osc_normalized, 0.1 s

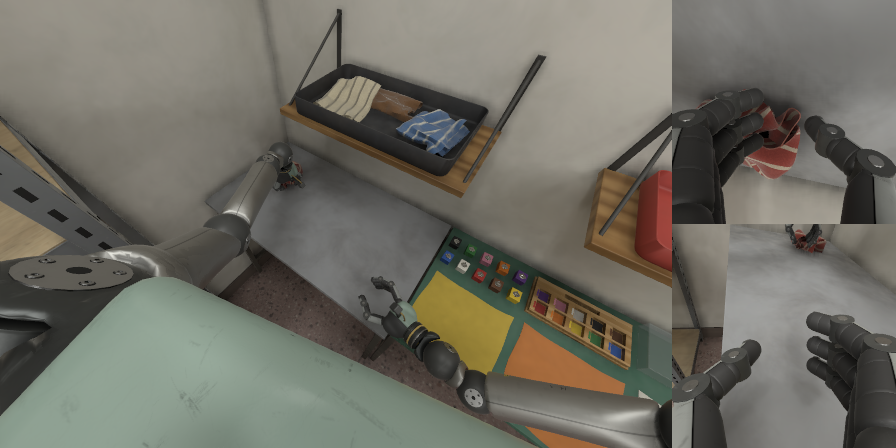R 387 31 81, 48 82 -30, 87 -42 26, 40, tips 0 -30 145, 23 28 147, 0 28 147, -23 28 147. L 706 493 45, 30 24 -92, -91 37 -20, 36, tips 0 28 145, 23 -26 146, 0 -26 147, -23 -25 146. Base. Head 23 54. Camera 122 29 765, 53 22 -82, 39 -92 0

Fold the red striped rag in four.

[0.000, 0.000, 0.000, 0.000, 0.000, 0.000, 0.35, 0.000, 0.000, 0.000, 0.000, 0.000, 0.000, 0.000, 0.000, 0.000, 0.000, 0.000, 0.000, 0.001, 0.015, 0.024, 0.014, 0.005, -0.069, 0.53, 0.000, -0.029, -0.001, 0.000, 0.025, 0.000, 0.000, 0.025, 0.000, 0.000, 0.023, -0.004, 0.000, 0.000, 0.000, 0.000, 0.000]
